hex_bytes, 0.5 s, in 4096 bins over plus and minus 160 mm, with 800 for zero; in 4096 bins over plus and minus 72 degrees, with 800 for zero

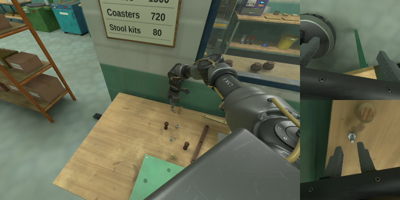R 161 702 626, -1 100 0, 14 0 -99, 28. L -530 604 -78, 0 100 0, -63 0 78, 110. Base. Camera 766, 0 72 69, 100 0 0

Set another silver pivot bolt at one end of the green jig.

83983C8C57FA80B805BE8800800800800800800000800800800
